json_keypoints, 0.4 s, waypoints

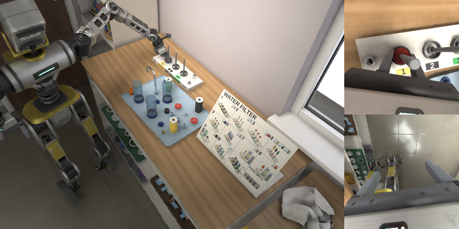R 288 -283 298, 0 0 -100, 0 -100 0, 110. L 129 758 61, 25 38 -89, 84 -55 0, 38. Base. Camera 1129 -305 1111, -45 50 -74, 74 67 0
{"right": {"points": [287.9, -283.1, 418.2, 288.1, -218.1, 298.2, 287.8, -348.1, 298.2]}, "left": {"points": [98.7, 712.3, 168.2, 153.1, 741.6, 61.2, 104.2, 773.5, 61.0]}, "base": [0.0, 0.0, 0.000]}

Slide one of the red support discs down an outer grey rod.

{"right": {"points": [287.7, -283.3, 418.2, 287.9, -218.2, 298.2, 287.7, -348.2, 298.2]}, "left": {"points": [98.6, 712.3, 168.4, 160.0, 737.0, 61.5, 96.9, 778.2, 61.3]}, "base": [-0.1, 0.0, 0.001]}
